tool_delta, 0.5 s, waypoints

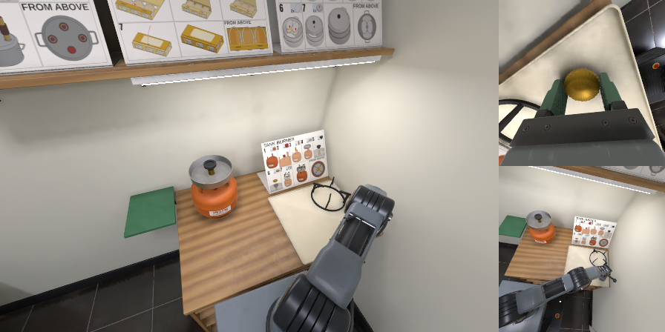R 549 815 513, 21 98 0, -2 1 -100, 55. Base. Camera 842, 0 66 75, 100 0 0

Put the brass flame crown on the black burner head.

R489500457500500500489 B500500500
